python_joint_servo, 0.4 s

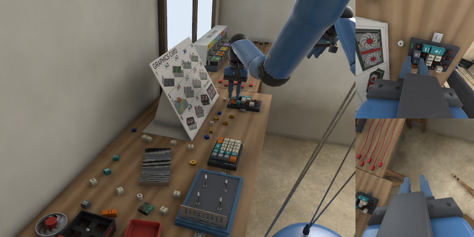R joints 29 -8 138 0 -95 0, 411 -398 191, 50 -27 -82, -48 -88 0, 28. L joints -29 29 69 0 -98 -29, 539 -42 48, 0 0 -100, -85 -53 0, 21. Torso joints 702. Base. Camera -238 895 564, 69 -56 -47, -63 -78 0
right.servo_j([0.506, -0.146, 2.409, 0.004, -1.662, -0.007])
right.gripper.move(0.028)
left.servo_j([-0.513, 0.500, 1.207, -0.003, -1.707, -0.503])
left.gripper.move(0.021)
torso.move(0.702)
base.move(0.000, 0.000, 0.000)

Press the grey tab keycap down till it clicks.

right.servo_j([0.504, -0.143, 2.405, 0.003, -1.662, -0.006])
left.servo_j([-0.504, 0.519, 1.138, -0.024, -1.649, -0.514])
